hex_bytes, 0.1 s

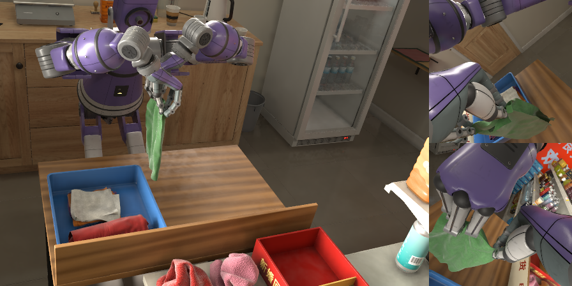R -50 603 1138, 2 100 -8, 92 1 38, 0, tips 15 40 125, 19 53 126, 4 49 126, -13 47 122. L -82 602 1223, 3 99 -10, 92 1 39, 0, tips 12 -37 125, 17 -50 125, 4 -52 126, -12 -47 122. Base. Camera 927, 8 52 85, 99 -16 0

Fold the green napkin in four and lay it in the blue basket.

82881A84A7F67F3801FFF80080080080080080080080080080080080082C81A849800800800FFF800800800800800800800800800800800800800800800
